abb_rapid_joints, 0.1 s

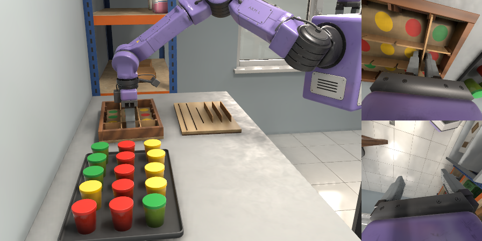R joints 169 -20 -41 109 50 -91 -19, 383 -398 301, 0 0 -100, 0 100 0, 94. L joints 122 16 -49 81 59 -64 17, 438 603 34, 0 0 -100, -93 38 0, 20. Torso joints 676. Base. Camera -525 1014 425, 79 -50 -35, -53 -85 -1
T_ROB_R: MoveAbsJ [169.2,-19.7,-41.5,109.4,49.6,-91.3,-19.0], vmax, fine, tool0;
T_ROB_R: g_MoveTo 94.0;
T_ROB_L: MoveAbsJ [121.8,15.5,-48.5,80.8,58.9,-64.0,17.4], vmax, fine, tool0;
T_ROB_L: g_MoveTo 19.8;
Set_torso [675.5];
Set_base [0.0,0.0,0.0];

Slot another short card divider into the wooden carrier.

T_ROB_L: MoveAbsJ [123.1,15.0,-49.3,81.1,58.6,-65.2,18.1], vmax, fine, tool0;
Set_base [0.2,0.0,0.0];
